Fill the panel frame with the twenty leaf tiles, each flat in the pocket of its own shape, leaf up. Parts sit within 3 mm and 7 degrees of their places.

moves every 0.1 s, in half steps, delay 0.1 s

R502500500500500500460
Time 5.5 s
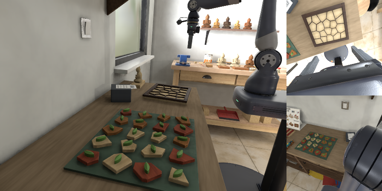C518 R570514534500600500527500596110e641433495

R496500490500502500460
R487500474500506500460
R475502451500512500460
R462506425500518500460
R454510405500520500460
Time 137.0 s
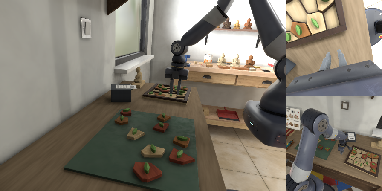C518 R540571471500600500596500473024e589449444

R453498383498474500500
R453500385500472500500
R455502389500474500500
R462508403498478502500
R468518423498482502500
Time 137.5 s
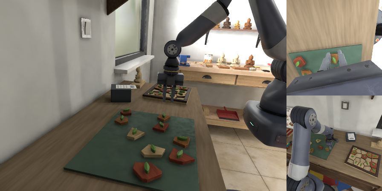C518 R529571443500600501600500495024e584449431

R477524449498488500500
R487522472498494500500
R496516488
R500506496500498502500
hold
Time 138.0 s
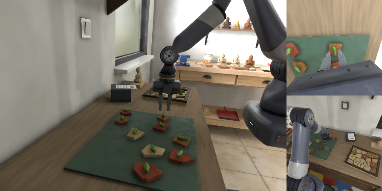C518 R524577433500600500600500503024e578453426

hold
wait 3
R502498502
R502500504
R502500504
hold
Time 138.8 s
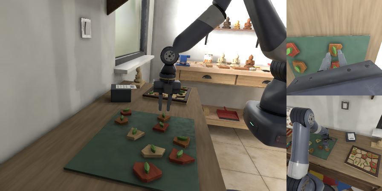C518 R524577433499600500600501503024e578453426

hold
R502508500
R502518502
R502524502
R502524500
R504520500
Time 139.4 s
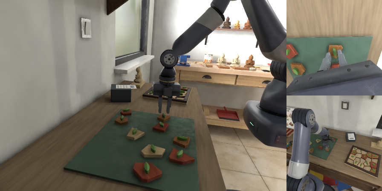C518 R524581433499600500600501503024e575456426

R502512500
hold
hold
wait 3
R502500502500500500476
hold
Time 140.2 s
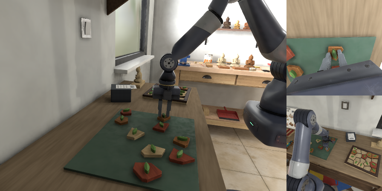C518 R524583433499600500600501503024e574457426

hold
R502498500
hold
hold
R502490500
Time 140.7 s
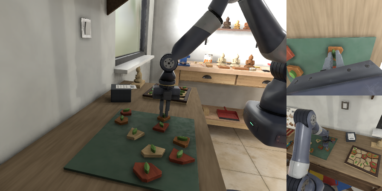C518 R524583433499600500600501503012e574457427

R502474500
R506452514
R513434540500498500500
R522438570500494498500
R528460595500492498500
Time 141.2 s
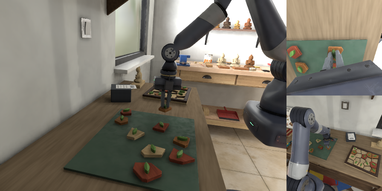C518 R526572439499600500600501504012e580451428

R533482611500490500500
R535494617500490500500
R533500615500490500500
R533500615502490500500
R535500613502490500500
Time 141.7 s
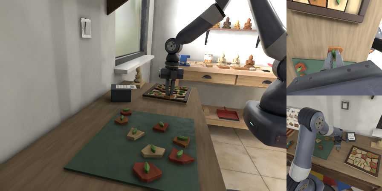C518 R534569469500600499599500514012e587450442

R535500615502488500500
R535500615502488500500
R533500613502490500500
R533500609500492500500
R530504605500492500500
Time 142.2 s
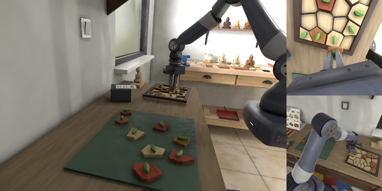C518 R543569500500600500597501524012e591454457

R526512589502492500500
R522520568502494500500
R515522544502496500500
R509522524
R502516508
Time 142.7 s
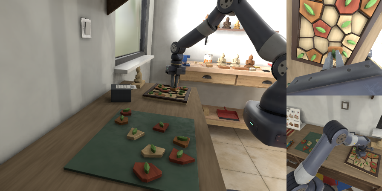C518 R549574519500600500596500529012e593462469

R500504502
hold
R502498498
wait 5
R502498498
hold
hold
R500510498500498500500
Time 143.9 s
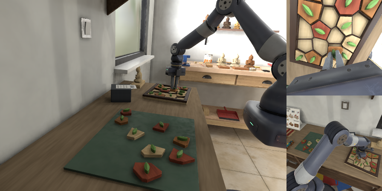C518 R549575520500600500596500529012e592463471

R500522498
R500528498
R502526500
R502518500
R502512498
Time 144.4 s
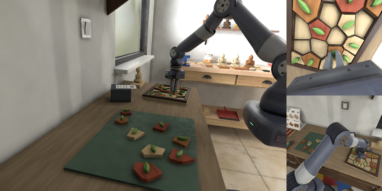C518 R549581520500600500595500530012e591466472

hold
hold
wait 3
R502502500500500500512
hold
R500500500
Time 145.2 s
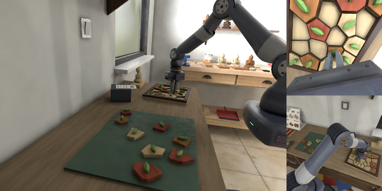C518 R549582520500600500595500530015e590467473

hold
R500488498
R502470498
R497454478500490500500
R487448442500472500500
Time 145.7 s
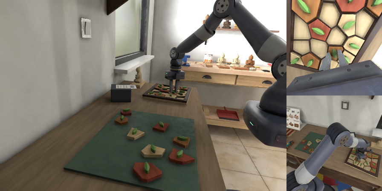C518 R549580520500600500595500530024e591465472

R478456410500458500500
R473474391500448500500
R471492383498444500500
R469498381498442500500
R471498383500442500500
